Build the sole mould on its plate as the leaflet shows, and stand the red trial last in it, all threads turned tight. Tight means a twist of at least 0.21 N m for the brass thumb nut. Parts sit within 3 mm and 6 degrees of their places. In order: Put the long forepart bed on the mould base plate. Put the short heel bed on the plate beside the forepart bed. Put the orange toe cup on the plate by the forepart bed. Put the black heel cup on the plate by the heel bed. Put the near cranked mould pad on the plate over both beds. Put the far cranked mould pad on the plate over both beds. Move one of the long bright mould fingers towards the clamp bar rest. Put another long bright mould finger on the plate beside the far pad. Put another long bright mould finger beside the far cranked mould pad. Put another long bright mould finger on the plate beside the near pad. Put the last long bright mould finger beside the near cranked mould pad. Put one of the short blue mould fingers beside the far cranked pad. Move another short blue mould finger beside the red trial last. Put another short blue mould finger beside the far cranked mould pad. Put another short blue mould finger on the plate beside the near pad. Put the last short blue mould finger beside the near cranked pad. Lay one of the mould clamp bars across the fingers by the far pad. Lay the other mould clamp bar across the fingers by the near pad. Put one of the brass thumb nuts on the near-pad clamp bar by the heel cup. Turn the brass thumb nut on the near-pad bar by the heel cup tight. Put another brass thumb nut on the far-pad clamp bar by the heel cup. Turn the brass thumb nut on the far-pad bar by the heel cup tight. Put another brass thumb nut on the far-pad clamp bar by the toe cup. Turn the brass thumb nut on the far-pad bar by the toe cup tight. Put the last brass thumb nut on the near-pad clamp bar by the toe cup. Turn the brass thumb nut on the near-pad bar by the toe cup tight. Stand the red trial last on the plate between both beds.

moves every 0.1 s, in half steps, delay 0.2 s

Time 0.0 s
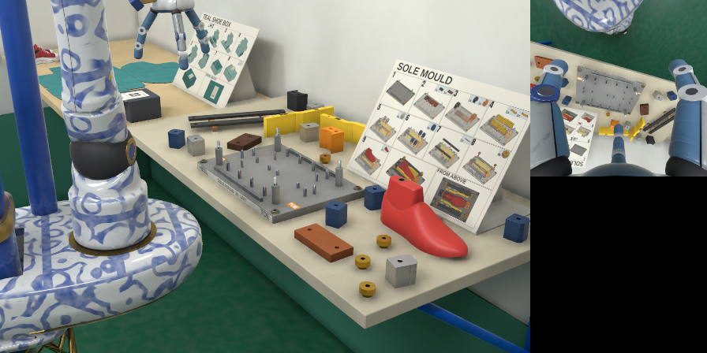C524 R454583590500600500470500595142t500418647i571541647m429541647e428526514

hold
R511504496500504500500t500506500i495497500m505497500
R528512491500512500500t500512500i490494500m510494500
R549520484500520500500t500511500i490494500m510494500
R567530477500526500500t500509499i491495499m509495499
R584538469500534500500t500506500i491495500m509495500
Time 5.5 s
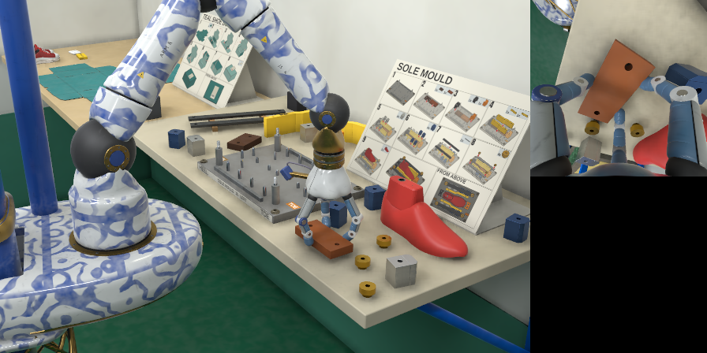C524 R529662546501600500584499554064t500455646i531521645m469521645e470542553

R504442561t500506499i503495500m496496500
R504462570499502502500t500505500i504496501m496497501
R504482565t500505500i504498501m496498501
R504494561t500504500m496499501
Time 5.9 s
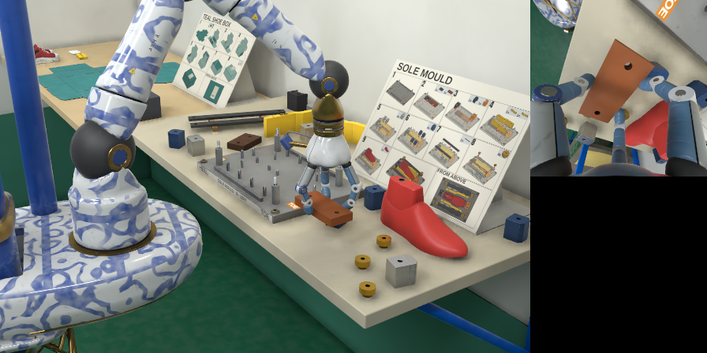C524 R530648557501600500585499553065t500455646i532521646m468520646e463539555

R500498559i503499500
R495498575i501499500m498499500e492512532
R489498594t500504500i501499500e488516541
R479500602i501499500e484516541
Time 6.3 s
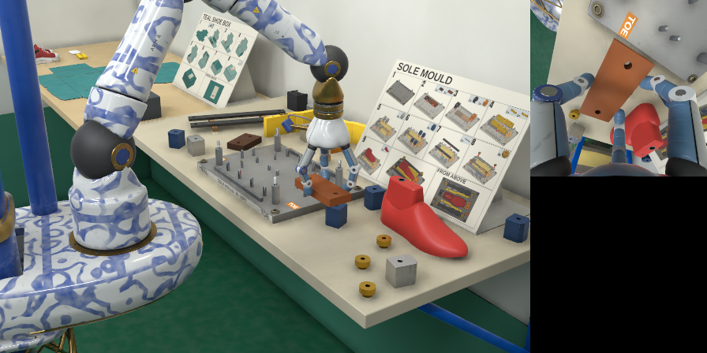C524 R531647571500600500585500553069t500454647i534521647m466522647e462541561

R471500599i502499500
R470498583502502501500m498499500
R473500565t500503499
R474500554
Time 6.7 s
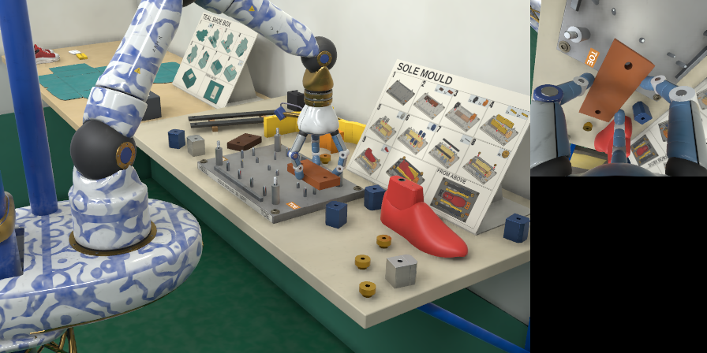C524 R526647592500600500585500552069t500454647i534522647m466522647e458545569

R472502553
R468508558t500505499i499497499m502497499
R464520565t500507499i496495499m505495499
R471530555t500508499i495494499m506495499
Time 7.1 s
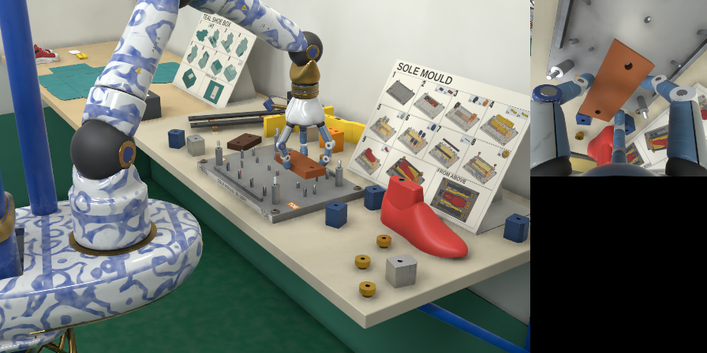C524 R520648605500600500586500552070t500454647i535522647m465522647e455546573

R481536533i496495499m504496499
R492528514t500507499i498497499m502497499
Rt500505500i499498500m500497500
R500500500i500498500m500498500
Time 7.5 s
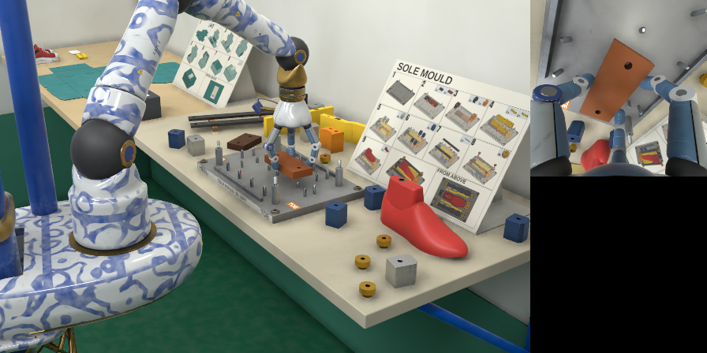C524 R514655615500600500586500552067t500455647i534521646m467522646e455550578

Rt500504500i501498500m499498500
Ri501498500
R500506500501502498500t500503499m499499500
R500518500501502494500i501499500e490506513
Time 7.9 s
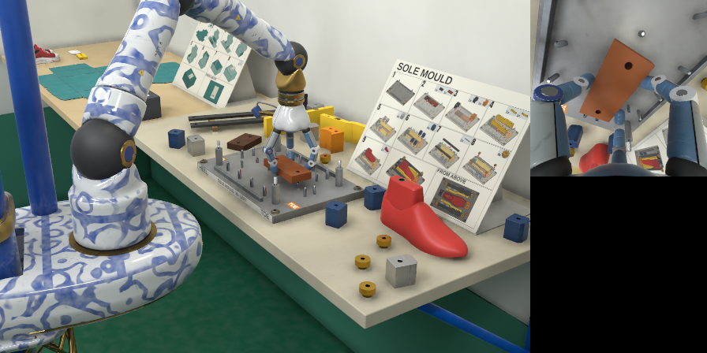C524 R514655615500600500586500552069t500454647i534522647m466522646e455550578

R500526500499500493500
R500526500t500505500i499497500m501497500
R501518498t500507499i496496499m504495499
Rt500508499i495495499m505495499
